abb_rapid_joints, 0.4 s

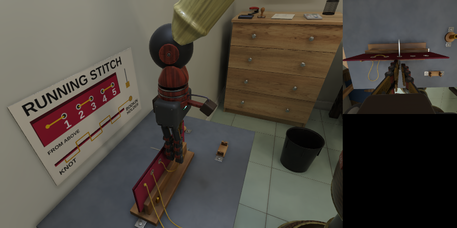R joints -26 29 30 81 0 39 20, 597 275 122, 1 0 -100, 11 -99 0, 8. Torso joints 249. Camera 394 588 506, 46 -68 -57, -85 -53 -6
MoveAbsJ [-25.8,29.5,29.8,80.7,0.1,39.2,19.5], vmax, fine, tool0;
g_MoveTo 8.0;
Set_torso [248.6];

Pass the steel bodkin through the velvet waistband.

MoveAbsJ [-25.7,29.3,29.6,80.7,0.1,39.5,19.4], vmax, fine, tool0;
g_MoveTo 16.0;
